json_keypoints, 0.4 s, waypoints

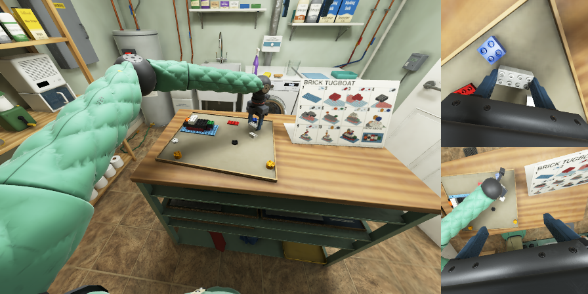R 788 -210 487, 0 0 -100, 0 -100 0, 110. L 853 -127 34, 0 0 -100, -80 -60 0, 62. Camera 149 4 470, 75 6 -65, 8 -100 0
{"right": {"points": [787.8, -209.6, 607.1, 787.6, -144.6, 487.1, 787.5, -274.6, 487.2]}, "left": {"points": [853.0, -126.2, 153.7, 819.5, -151.2, 33.9, 885.5, -101.8, 33.5]}}

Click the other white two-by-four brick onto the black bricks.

{"right": {"points": [787.8, -209.6, 607.1, 787.6, -144.9, 487.0, 787.5, -274.9, 487.2]}, "left": {"points": [850.2, -105.1, 190.2, 820.8, -126.5, 70.2, 879.1, -82.9, 70.2]}}
